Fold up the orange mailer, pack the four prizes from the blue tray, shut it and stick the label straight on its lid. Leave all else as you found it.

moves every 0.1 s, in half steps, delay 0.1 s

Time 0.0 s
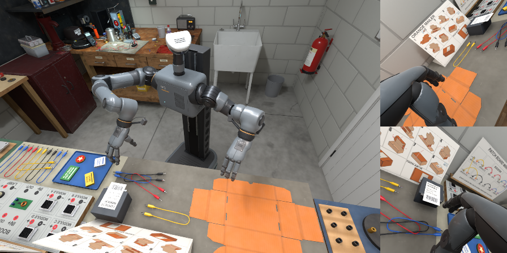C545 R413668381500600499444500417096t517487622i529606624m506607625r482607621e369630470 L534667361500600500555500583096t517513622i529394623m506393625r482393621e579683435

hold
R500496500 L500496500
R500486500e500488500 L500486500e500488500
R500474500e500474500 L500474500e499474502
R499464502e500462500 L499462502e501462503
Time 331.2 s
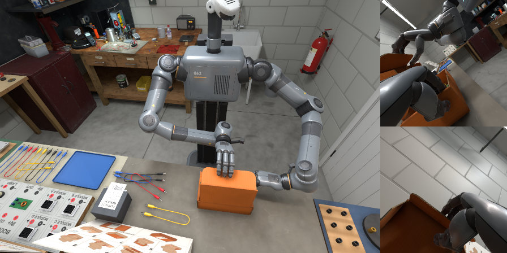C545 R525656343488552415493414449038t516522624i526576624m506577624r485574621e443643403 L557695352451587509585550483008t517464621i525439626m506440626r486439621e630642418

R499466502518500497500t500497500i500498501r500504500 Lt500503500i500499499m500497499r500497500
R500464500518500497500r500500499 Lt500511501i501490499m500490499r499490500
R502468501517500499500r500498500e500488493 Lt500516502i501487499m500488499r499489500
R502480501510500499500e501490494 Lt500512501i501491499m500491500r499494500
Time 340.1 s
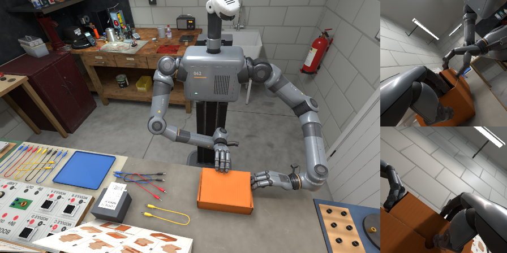C545 R526681362488543410494410458038t517520624i526575625m506575625r485575621e447662419 L562692350429571502571571497032t517478623i526429625m506429624r485429621e630647426

R501500498510500499500t500499500
R500500500521500496500t500498500i500501500m500501500r500501500
R501500503525500497500t500497500i500502500m500502500r500502500
R502500504525500497500
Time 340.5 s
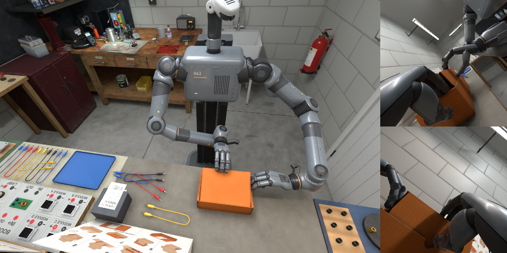C545 R526681362488552415493414449041t517519624i526576625m506576625r485576621e446663420 L562692350429571502571571497032t517478623i526429625m506429624r485429621e630647426

R502502504525500497500t500497500i500503499m500502500r500502500
R501502503527500498500t500497500m500502500r500502500
R501502503530500497500i500502499r500502500e495502504
R502502504535500496500t500498500i500501500m500501500r500502500
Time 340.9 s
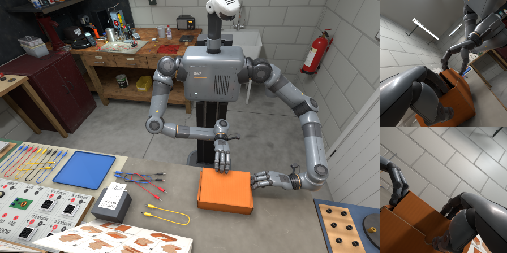C545 R527681364490568427491426433048t517515624i527580624m506580625r485579621e444664421 L562692350429571502571571497032t517478623i526429625m506429624r485429621e630647426

R502504504538500495500m500501500
R501504505535500496500
R503514507534500495500e502506508
R503524507533500496500m500499500e503506507 Lm500510498
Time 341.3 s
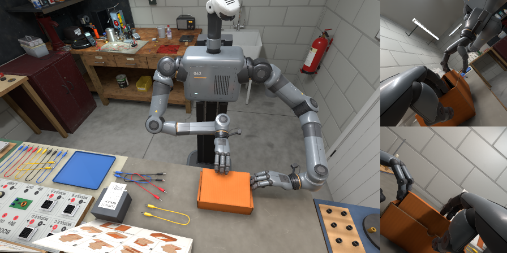C545 R527683366493585448488447416051t516514624i527582624m506582625r484580621e444665423 L562692350429571502571571497032t517478623i526429625m506429624r485429621e631647426

R501526505524500498500i500498500m500498500
R502526504515500498500m500497500
R502518501508500498500
R501512498m500496499 Lm500511497
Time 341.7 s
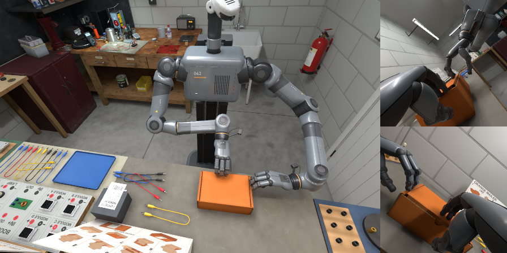C545 R527689368495592462488462408050t516514624i527580625m506582625r484580621e445666425 L562692350429571502571571497032t517478623i526429625m506429625r485429621e631647426

R499508497
R499500497 L503508502
R499472497497500501500 L512488503
R501444498493500500500 L523466505501498494500
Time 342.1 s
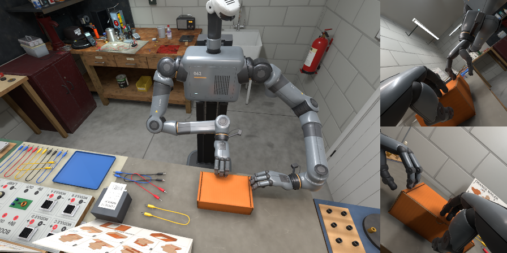C545 R527689368495593463488462408049t516514624i527580625m506579624r484580621e445667426 L563691351430571502571570498031t517478623i526429625m506430625r485429621e631647426

R502450501493500500500m500501501e504490486 L526452499503490488500m500499500
R501472503e502492489 L522456495503480479500m500492502e533458531
R499486502497500501500 L517458491503476476500m500491502
R498488499 L517460491504476474500
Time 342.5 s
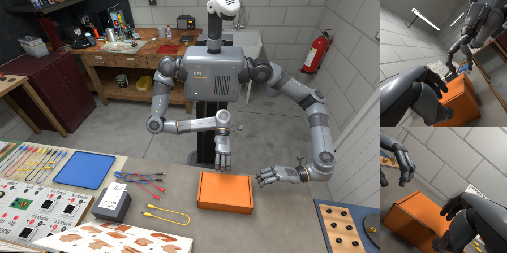C545 R528680368495591459488459410049t516514624i527580625m506580625r484580621e445665423 L568683350438579497579562507030t517477623i526429625m506433624r485429621e637640431

R498490499497500501500 L518460490506474475500
R500490500 L519460488505474477500
R500488500497500501500 L518460490504476474500
R500488500 L515462490503478476500
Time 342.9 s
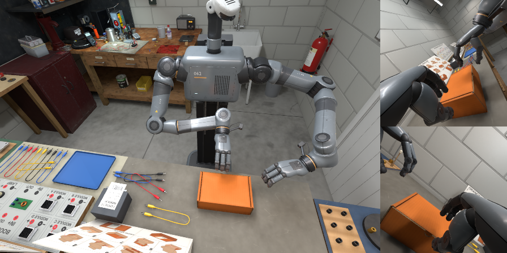C545 R527678367494590458488457410049t516514624i527580625m506580625r484580621e445665423 L573674347456589490586546524031t517477623i526429625m506430624r485429621e643625435

L508478495501486487500
R500498500 L503494499500494496500
L501500498
hold
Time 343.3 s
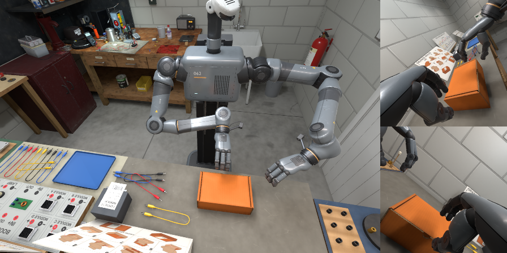C545 R527676367494590457488456411049t516514624i527580625m506580625r484580621e446665422 L574670346465593487587537533031t517477623i526429625m506430624r485429621e645613436

R493498500497500501500r500498500
R456486499491500504500t501504500i500498500m500498500
R420476496485500505500t500502500e420476512
R408482498482498506500t500505500i500497500e406468520
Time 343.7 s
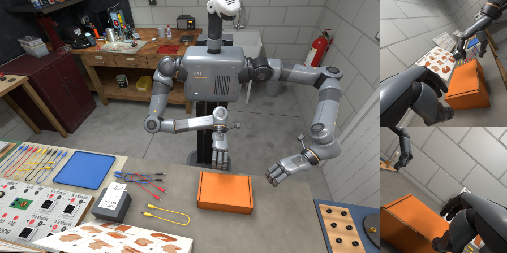C545 R521674367493588453489452413047t517515624i526579625m506579625r485579621e442664423 L575670346465593487587538532031t517477623i526429625m506430624r485429621e645613436

R410494497484498504500t500501500m500499500r500499500e409468534
R415502498485500505500i500499500e415466540
R417504499487500506500r500498500e420458540
R417504499487500506500i500499500m500499500e424454545
